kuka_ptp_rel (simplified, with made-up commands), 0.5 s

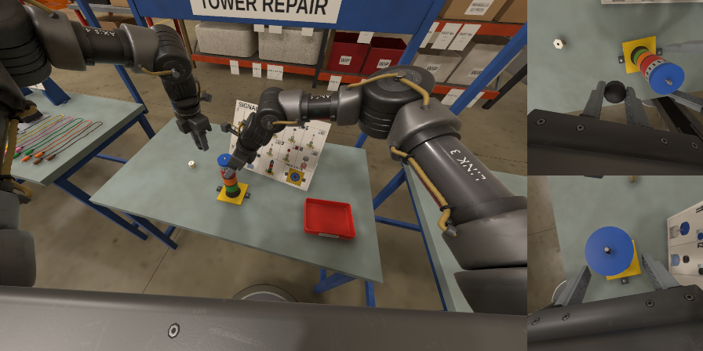R joints 96 -2 -107 82 -44 4 100, 547 138 188, 11 49 -87, 98 -22 0, 80. L joints 116 23 -125 88 -67 25 116, 584 243 253, -1 0 -100, -60 -80 1, 31. Torso joints 776. Base. Camera 126 4 666, 62 3 -78, 5 -100 0

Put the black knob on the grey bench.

R: PTP_REL {A1 0.35, A2 -3.82, A3 -1.17, A4 -5.36, A5 0.85, A6 2.90, A7 -0.48}
L: PTP_REL {A1 -8.97, A2 2.86, A3 -0.03, A4 -6.40, A5 1.62, A6 -5.73, A7 -26.35}
L: GRIP(0.6)
